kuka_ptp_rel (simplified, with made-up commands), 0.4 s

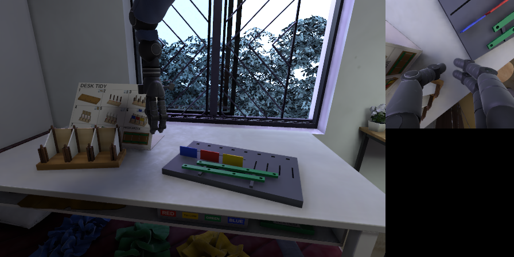R joints 107 36 -123 102 -68 9 -77, 762 -244 140, -3 -3 -100, -63 -77 4, 15, tips 0 -20 177, 15 18 178, -15 18 178. Torso joints 727. Base. Camera 147 -626 367, 89 34 -31, 36 -93 1

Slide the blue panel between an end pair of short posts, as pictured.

PTP_REL {A1 -1.58, A2 2.44, A3 0.84, A4 -2.66, A5 -1.11, A6 -0.41, A7 11.24}
GRIP(15.7)
